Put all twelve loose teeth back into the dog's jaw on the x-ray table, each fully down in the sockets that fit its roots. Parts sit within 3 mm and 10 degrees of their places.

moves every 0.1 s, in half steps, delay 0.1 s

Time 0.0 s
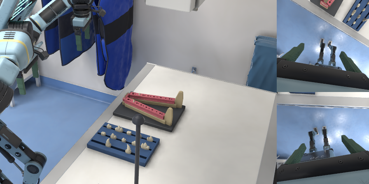C535 R403688530501600499484500401110e400648454 L446677597500600500483500401110e430645669

hold
B503500495
B510500481
B519499463
B528499447
B533498438
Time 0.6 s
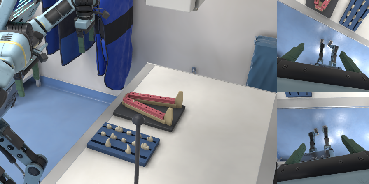C535 R405688525501600499477499403110e398648450 L453677588501600500476500403110e438645663

B534498436
B531498441
B526499451
B517499467
B507500485
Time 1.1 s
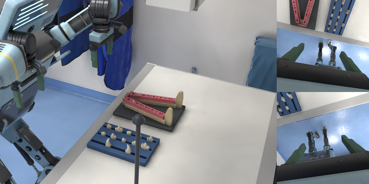C535 R410688508500600499457500410110e386648436 L470677560500600500456500410110e472644635

hold
hold
hold
hold
hold
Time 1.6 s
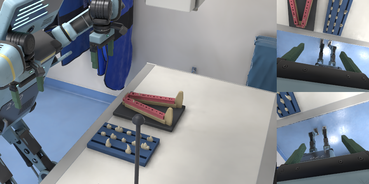C535 R410688507501600499456500410110e385648435 L470677558500600500455500411110e475644632

hold
hold
L505512494500500500460
L515526487500500500460
L527552478500498500460
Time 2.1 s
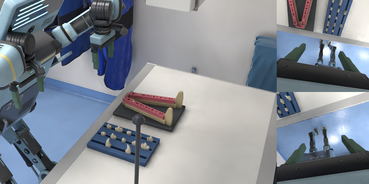C535 R410688507501600499456500410110e385648435 L471679557500600500455500411095e476645632

L535574469500498500460
L538592466500498500460e523536479
L538600466500498500472e520534477
L533602470
L528606475
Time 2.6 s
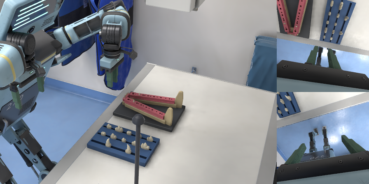C535 R410688507501600499456500410110e385648435 L481701549500600501457500410031e481653626

L524608481500498500500
L518610484e517546487
L513606488
L507596494499498498500
L503572497
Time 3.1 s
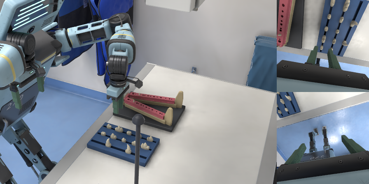C535 R410688507501600499456500410110e385648435 L486729545500600501458500409031e487666621

L502544499
L500520500498500501500
hold
hold
hold
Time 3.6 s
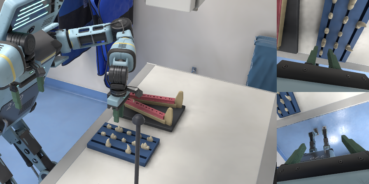C535 R410688507501600499456500410110e385648435 L486738544500600500458500409031e488672621

L501506498
L501518496
L501534496
L503546497
L502552499e504522491
L500550500e503520489
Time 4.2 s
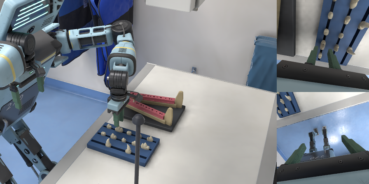C535 R410688507501600499456500410110e385648435 L486744544500600500458500409031e489675619

L500536500e502516493
L500520500e501508496
hold
hold
hold
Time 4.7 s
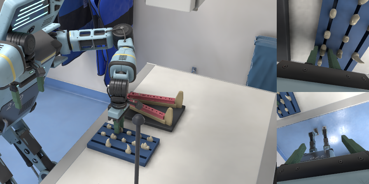C535 R410688507501600499456500410110e385648435 L486752544500600500458500409031e489678618

L500500500500500500469
hold
hold
hold
hold
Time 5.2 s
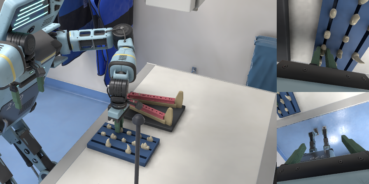C535 R410688507501600499456500410110e385648435 L486752544500600500458500409016e489678618

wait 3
L500490500
L500478500
L499456498
L502440501500498500500
L510432507500486500500
L520434519501468502500
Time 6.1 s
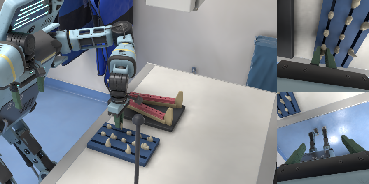C535 R410688507501600499456500410110e385648435 L487744543500600500459500409016e488674619

L535448534501438502500e491474534
L544464545502412499500e489476543
L552478551502398499500e489484543
L555486553500396500500e489490547
L556494557500396500500e489496543
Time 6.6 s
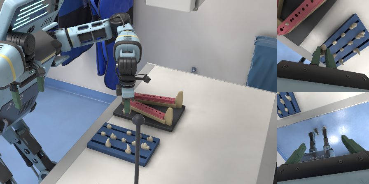C535 R410688507501600499456500410110e385648435 L496731553500600500519500402016e486668629

L555492555501396498500
L554498555502396499500
L555498555500396500500
L556500557500396500500e490500530
L555500555500396500500e490494524
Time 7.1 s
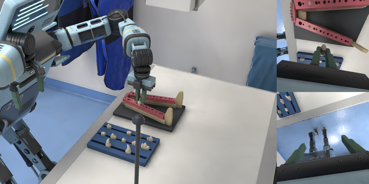C535 R410688507501600499456500410110e385648435 L511730567499600500592501460016e483668639

L555500555502396499500
L555500555501396498500
L555502555501396498500
L555504555500396500500
L552506551500396500500e496498507
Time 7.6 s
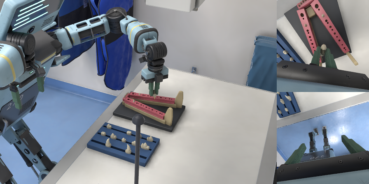C535 R410688507501600499456500410110e385648435 L526730582500600500585500553016e481669645

L547506547502402499500
L535504534501424498500
L521508521500452500500
L509506510500478500500
L502502501
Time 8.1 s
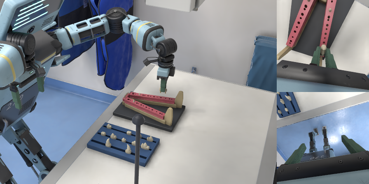C535 R410688507501600499456500410110e385648435 L536732593500600500525500597016e481669646

hold
hold
L501512498
L501526498
L502534499
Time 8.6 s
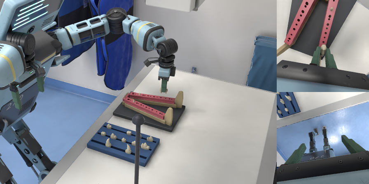C535 R410688507501600499456500410110e385648435 L537733593500600500522500597016e481670646

L500532500
L500528500
L500524500
L500516500
L500510500
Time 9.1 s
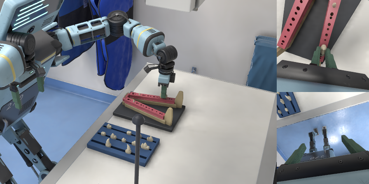C535 R410688507501600499456500410110e385648435 L537741593500600500522500597016e482673645

L500506500
hold
hold
L500500500500500500514
hold
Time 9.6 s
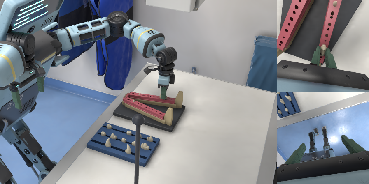C535 R410688507501600499456500410110e385648435 L537742593500600500522500597016e482674645

hold
hold
L500498500
L500488500
L499472498
L497448490
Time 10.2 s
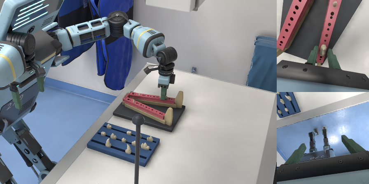C535 R410688507501600499456500410110e385648435 L537742593500600500522500597030e482673645

L493430475500502500500e497466488
L483442442500506500500e505466467
L477466413500508500500e511476451
L473486400500508500500e516484439
L472492398500508500500
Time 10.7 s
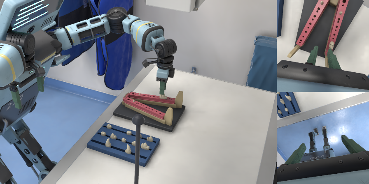C535 R410688507501600499456500410110e385648435 L534728582500600499526500597030e483666639

L470496398500508500500
L470500398500508500500
L472502398500508500500
L472506398500508500500
L472514398500508500500
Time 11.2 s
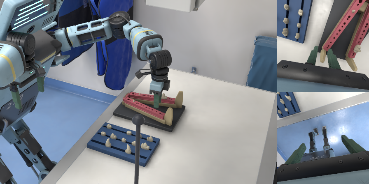C535 R410688507501600499456499410110e385648435 L526728554500600500533500594030e486665620

L472524404500510500500e498508415
L475540416498510501500
L482550432498508499500
L490548459499506498500
L496534485500504500500
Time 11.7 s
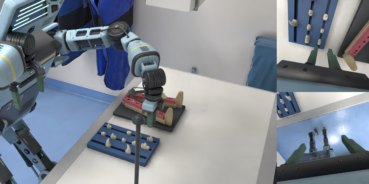C535 R410688507501600499456500410110e385648435 L520736530500600500541500591030e486669599

L499518496
L500506500
hold
hold
hold
L501522502
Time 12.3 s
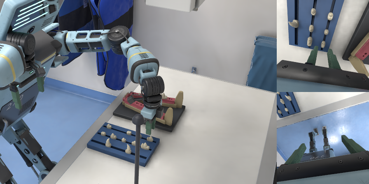C535 R410688507501600499456500410110e385648435 L519740528500600500542500591030e487672597

L501544502
L501554502
L500548500
L500532500
L500518500
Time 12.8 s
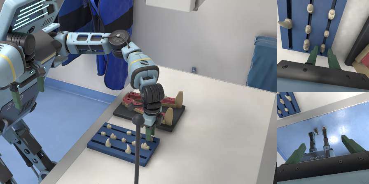C535 R410688507501600499456500410110e385648435 L519750529500600500542500591030e487677596

hold
hold
L499500498500500500470
hold
L500500500
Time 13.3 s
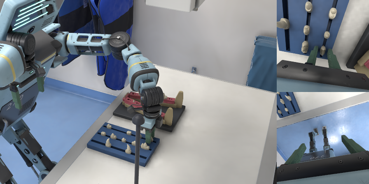C535 R410688507501600499456500410110e385648435 L519753528500600500542500591026e487678596

hold
hold
hold
L500488500
L500474500500502500500
L502452506500514500500
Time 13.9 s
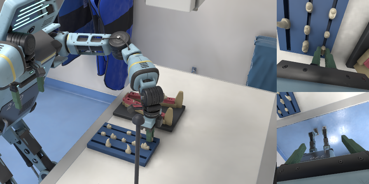C535 R410688507501600499456500410110e385648435 L519751528500600500542500591014e487678596

L502434514500532500500
L506432536500560500500
L508442556500588500500e501468560
L511458574500600500500
L511470582501604502500
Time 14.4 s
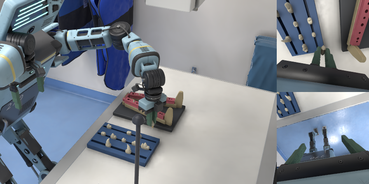C535 R410688507501600499456500410110e385648435 L520735537501600499582500558014e487670605

L511482586501604502500
L511488586500604500500
L511494588502604499500
L511498588502604499500e488504574
L511502588500604500500e486506573
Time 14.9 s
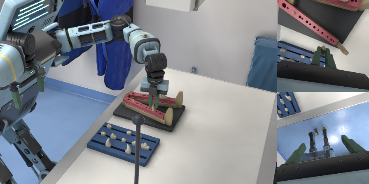C535 R410688507501600499456500410110e385648435 L523731561500600500594500466014e487671627

L513500588500604500500e485512569
L513500588500602500500e482512566
L511504588502604501500
L510504585502604499500
L510506576500598500500
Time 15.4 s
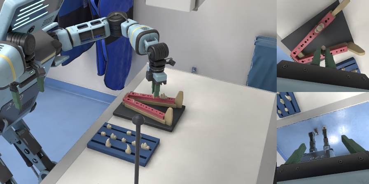C535 R410688507501600499456500410110e385648435 L527732584500600500527500404014e482673646

L508508556500576500500
L505508532502548499500
L501504512502524499500
L501502502
hold
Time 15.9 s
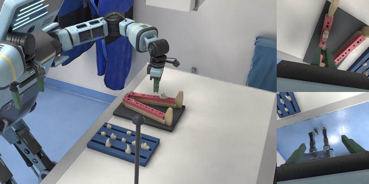C535 R410688507501600499456500410110e385648435 L528734595500600500477500403014e478676654

hold
L500510500
L500522500
L500528500e502504501
L500528500e502502499
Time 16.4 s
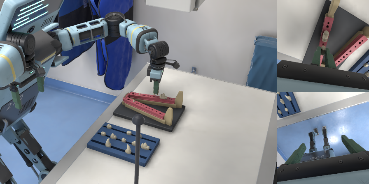C535 R410688507501600499456500410110e385648435 L528737595500600500478500403014e478677654

L500524500
L500522500
L500516500
L500510500
hold
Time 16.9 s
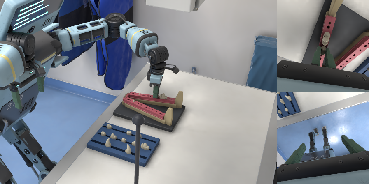C535 R410688507501600499456500410110e385648435 L528742595500600500478500403014e479679654

hold
hold
L500500500500500500516
hold
hold
hold
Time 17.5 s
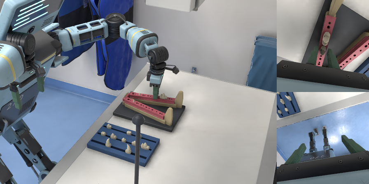C535 R410688507501600499456500410110e385648435 L528743595500600500478500403030e479679654

L500494500
L500482500
L498462494
L493444483
L486446458
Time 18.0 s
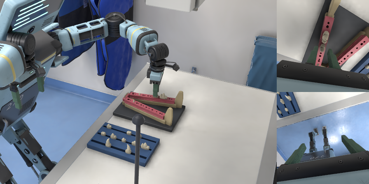C535 R410688507501600499456500410110e385648435 L528737594500600500478500402030e479678654

L477466428
L469488409501504502500e522482446
L466496404501508502500e522482439
L466498404500508500500e522486433
L468500403500508500500e520492432
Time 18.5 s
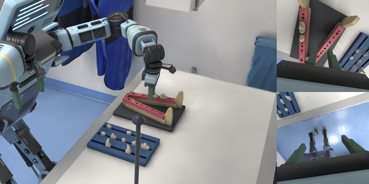C535 R410688507501600499456500410110e385648435 L521730573500600500474500403030e483673643

L468500403498508501500e517496430
L468500403498508501500e514494427
L466500404500508500500
L468500403499508498500
L466510406500508500500
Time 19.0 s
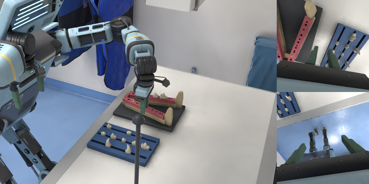C535 R410688507501600499456499410110e385648435 L512730547500600500467500406030e487670623

L468512405498510501500
L469522409500510500500
L473534420500508500500e493510425
L479538442500506500500e493514442
L489534470498504499500
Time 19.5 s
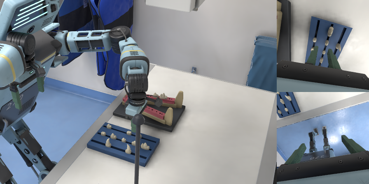C535 R410688507500600499456499410110e385648435 L504736524499600500460500408030e487673600

L497524490
L499510498500502500500
L500502500
L500500500500500500500
hold
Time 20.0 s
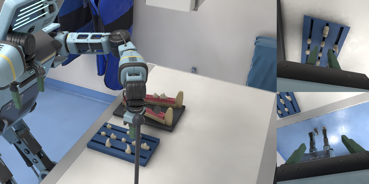C535 R410688507501600499456500410110e385648435 L503741521500600500458500409030e487676596

L500512500
L500532500
L500548500
L501552502
L501542502
